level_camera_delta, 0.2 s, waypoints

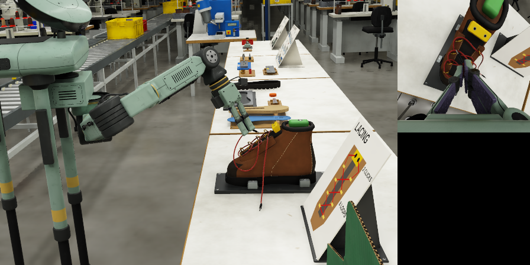R 125 455 1517, 48 87 -11, 33 -29 -90, 2. Base. Camera 647, -1 29 96, 100 5 0

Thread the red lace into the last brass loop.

R500502502509508493498 B500500500
